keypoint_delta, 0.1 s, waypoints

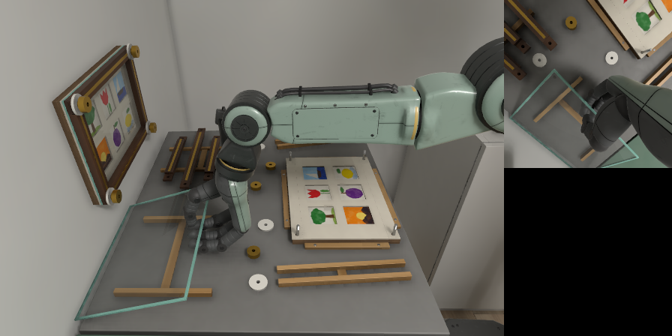R -135 478 478, -81 57 -11, 56 82 8, 0, tips 23 45 131, 32 59 144, 7 59 141, -15 61 141. Base. Camera 1306, -2 58 81, 100 4 0

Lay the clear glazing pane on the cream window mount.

R528514499479451501471456501t499503498i495488493m499488492r500500500 B500500499
